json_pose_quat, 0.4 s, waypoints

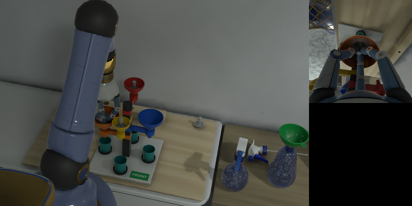R 449 33 166, -2 -1 -100, 95 -31 -1, 6, tips 0 -15 147, 8 4 146, -9 5 147. Base. Camera -650 -339 1140, 77 15 -62, 23 -97 5
{"arm": {"position": [0.449, 0.033, 0.166], "rotation": [0.001, -0.809, -0.587, 0.012], "gripper": 0.006, "thumb": [0.000, -0.015, 0.147], "index": [0.008, 0.004, 0.146], "middle": [-0.009, 0.005, 0.147]}, "base": [0.000, 0.000, 0.000]}

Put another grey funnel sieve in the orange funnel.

{"arm": {"position": [0.448, 0.032, 0.166], "gripper": 0.009, "thumb": [0.000, -0.016, 0.147], "index": [0.009, 0.006, 0.146], "middle": [-0.010, 0.006, 0.147]}, "base": [0.000, 0.001, 0.000]}
